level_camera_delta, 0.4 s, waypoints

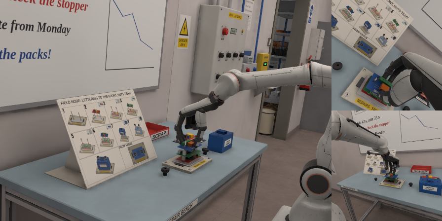R 139 418 1435, 0 100 1, -86 0 52, 37, tips 20 39 178, 32 97 178, 5 98 177, -14 57 94, -31 55 85. Base. Camera 513, 2 21 98, 99 -10 0

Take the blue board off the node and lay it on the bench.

R501447499500500500485t501515497i500495499m500493498r500500500l501499499
